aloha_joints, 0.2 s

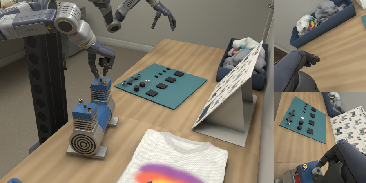R joints 85 86 -78 100 114 -77 -46, 407 -313 1005, 0 0 -100, 50 87 0, 5, tips 15 32 124, 16 59 126, 6 45 62, -10 42 56, -22 42 51. L joints 92 47 -51 116 50 -98 5, 374 447 975, 0 0 -100, -97 -26 0, 96, tips 15 12 123, 21 -106 124, 4 -106 125, -13 -107 122, -28 -104 102. Torso joints 552. Base. Camera 857 -1070 1425, -33 81 -49, 91 40 5
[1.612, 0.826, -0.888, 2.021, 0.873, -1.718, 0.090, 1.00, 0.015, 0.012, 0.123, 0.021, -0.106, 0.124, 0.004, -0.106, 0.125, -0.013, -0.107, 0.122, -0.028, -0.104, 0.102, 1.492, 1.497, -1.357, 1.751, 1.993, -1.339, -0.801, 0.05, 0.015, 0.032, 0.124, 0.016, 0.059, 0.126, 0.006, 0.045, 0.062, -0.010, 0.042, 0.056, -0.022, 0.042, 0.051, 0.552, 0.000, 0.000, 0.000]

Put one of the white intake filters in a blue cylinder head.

[1.612, 0.826, -0.888, 2.021, 0.872, -1.718, 0.090, 1.00, 0.015, 0.012, 0.123, 0.021, -0.106, 0.124, 0.004, -0.106, 0.125, -0.013, -0.107, 0.122, -0.028, -0.104, 0.102, 1.492, 1.483, -1.370, 1.754, 1.978, -1.331, -0.805, 0.00, 0.017, 0.044, 0.121, 0.018, 0.048, 0.122, 0.006, 0.045, 0.062, -0.010, 0.042, 0.056, -0.022, 0.042, 0.052, 0.552, 0.000, 0.000, 0.000]
